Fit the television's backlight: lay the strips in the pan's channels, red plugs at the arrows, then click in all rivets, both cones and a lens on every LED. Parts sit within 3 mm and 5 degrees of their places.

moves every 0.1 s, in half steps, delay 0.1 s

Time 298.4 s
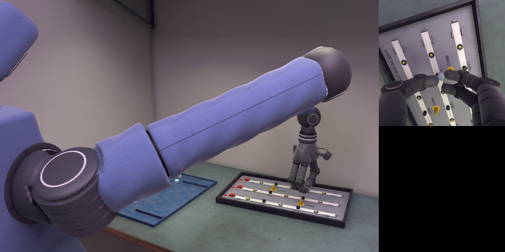C515 R601648564499600500426499433007t500482659i515514661m485510659e571531462

R535530493
R511526497
R499516498
R496504499
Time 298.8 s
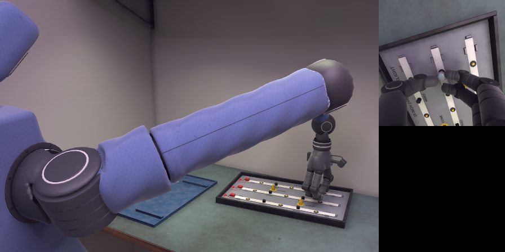C515 R611653563499600500426499433007t500482659i515514661m485510659e572537463

hold
hold
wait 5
R499502498t500502499i500496497
R501506498
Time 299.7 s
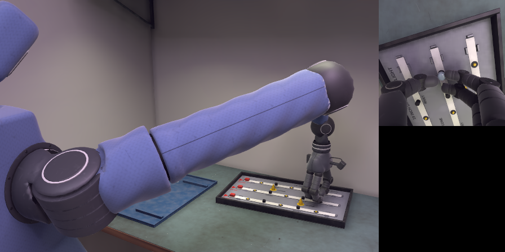C515 R611655563500600500426500433007t500482659i515514661m485510659e573538462

R500506500
R498504499
hold
hold
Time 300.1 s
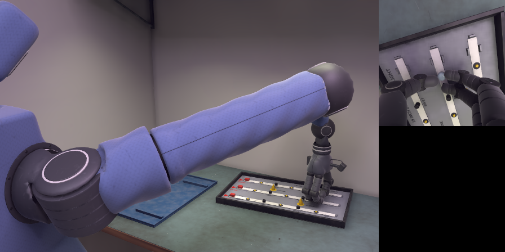C515 R611657563500600500426500433007t500482659i515514660m485510659e573539463

hold
Rt500502499i500497499
Rt500501500i500499500
Rt500499500i500501500m500501500
